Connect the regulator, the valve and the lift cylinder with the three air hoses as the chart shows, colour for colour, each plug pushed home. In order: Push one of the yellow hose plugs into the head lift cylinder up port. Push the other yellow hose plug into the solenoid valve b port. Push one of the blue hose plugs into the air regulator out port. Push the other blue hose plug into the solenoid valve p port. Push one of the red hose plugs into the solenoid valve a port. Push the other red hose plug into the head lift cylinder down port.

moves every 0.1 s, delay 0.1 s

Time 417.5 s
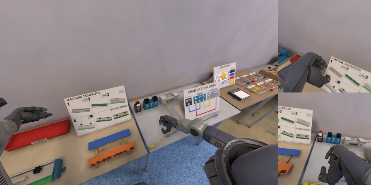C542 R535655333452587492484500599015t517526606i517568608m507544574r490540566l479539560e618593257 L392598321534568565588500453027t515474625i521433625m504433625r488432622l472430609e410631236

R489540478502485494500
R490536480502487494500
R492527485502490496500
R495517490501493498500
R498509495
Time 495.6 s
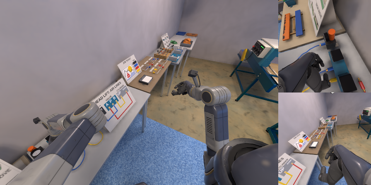C542 R550598362438568539554500584014t517526606i517568608m507543574r490540566l478539560e582629277 L374669324488584552530453583014t517473606i517433607m506456574r490460566l479461559e457580301

L507469484499501503500e521478499
L501469474498502507500e521480498
L494472464497503510500
L489476457497503513500
L486478455497504514500e516497495
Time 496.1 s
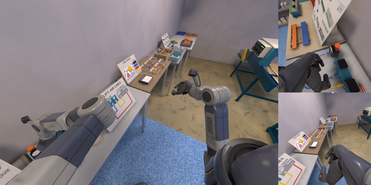C542 R550597362438568539554500584014t517526606i517568608m507543574r490540566l478539560e582629278 L374652311480584550539460583015t517474606i517432607m506456574r490460566l479461559e467571300

L485479453497505514500e510494497
L485479453498505515500e507498497
L485479453499505515500e508507497
L485479452499505515500e507526494
L484480452499506515500
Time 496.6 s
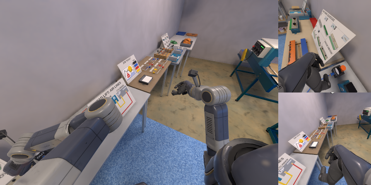C542 R550598363438568539554500584014t517526606i517568608m507543574r490540566l478539560e582629278 L365640286462578550555476580015t517474606i517432607m506456574r490460566l479461559e473571298

L484478455500508515500
L482476458499509515500
L481474462498511514500
L480473464497512513500
L479471466497512513500
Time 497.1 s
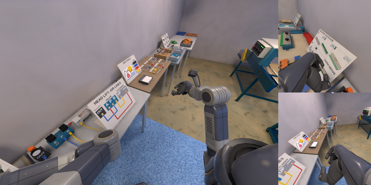C542 R550598363438568539554500584014t517526606i517568608m507543574r490540566l478539560e581629278 L356626264451568555572496570015t517474606i517432607m506456574r490460566l479461559e470605288

L478471467497513513500
L479472468497513513500
L481474469498512512500
L484477472499511510500e449517471
L488483478499509508500
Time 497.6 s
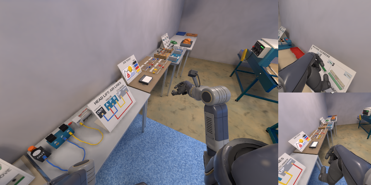C542 R550598363438568539554500584014t517526606i517568608m507543574r490540566l478539560e582629278 L345610247450560562584517551015t517474606i517432607m506456574r490460566l479461559e445629269

L491488484500506507500
L495493491500503504500
hold
L500500499501500501500
hold
